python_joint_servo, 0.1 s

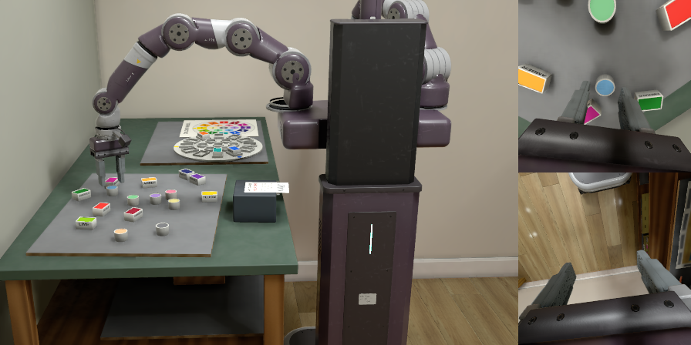R joints -23 37 22 99 0 22 23, 412 -35 77, 0 0 -100, 0 100 0, 94. L joints 93 57 15 66 0 41 -64, 32 691 55, 0 1 -100, -49 87 1, 44. Torso joints 735. Base. Camera -1643 347 637, 95 -4 -32, -4 -100 0
right.servo_j([-0.408, 0.644, 0.376, 1.736, 0.002, 0.386, 0.406])
right.gripper.move(0.094)
left.servo_j([1.627, 0.992, 0.270, 1.160, 0.003, 0.708, -1.113])
left.gripper.move(0.044)
torso.move(0.735)
base.move(0.000, 0.000, 0.000)

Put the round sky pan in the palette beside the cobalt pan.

left.servo_j([1.632, 1.016, 0.276, 1.149, 0.003, 0.690, -1.118])
